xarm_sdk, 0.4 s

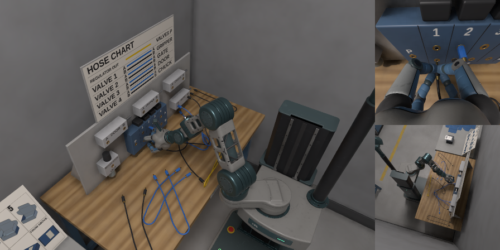R 64 -642 103, -2 -78 -62, -69 46 -56, 8, tips 0 -10 153, 8 0 152, 0 18 156, -17 0 156. Base. Camera 792 41 1146, -62 -39 -69, -54 84 1
arm.set_servo_cartesian([63.5, -642.0, 103.1, -138.0, -33.4, -150.1])
arm.set_gripper_position(45)
arm.move_thumb(0.0, -9.9, 152.6)
arm.move_index(8.2, 0.0, 152.1)
arm.move_middle(0.0, 17.5, 155.7)
arm.move_ring(-17.3, 0.0, 156.2)
base.move(0.0, 0.0, 0.0)

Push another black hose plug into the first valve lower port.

arm.set_servo_cartesian([64.1, -653.6, 94.7, -140.2, -32.5, -150.3])
arm.set_gripper_position(0)
arm.move_thumb(0.0, 4.1, 144.1)
arm.move_index(-15.8, 0.0, 134.1)
arm.move_middle(-1.0, -13.5, 134.7)
arm.move_ring(16.7, -1.0, 132.2)
base.move(0.1, 0.0, 0.0)
